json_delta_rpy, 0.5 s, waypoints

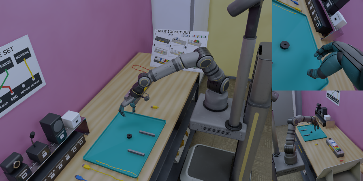R 472 359 91, 1 -1 -100, 80 60 0, 38, tips 12 14 104, 20 64 105, 6 65 105. Base. Camera -49 1203 900, 40 -73 -56, -90 -42 -10

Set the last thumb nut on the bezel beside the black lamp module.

{"arm": {"position": {"x": -38.1, "y": 87.8, "z": -39.4}, "rotation": {"roll": 0.6, "pitch": 0.1, "yaw": 29.5}, "thumb": {"thumb_x": -0.2, "thumb_y": -0.6, "thumb_z": 0.2}, "index": {"index_x": -0.1, "index_y": -0.1, "index_z": 0.0}, "middle": {"middle_x": 0.0, "middle_y": 0.4, "middle_z": 0.0}}}
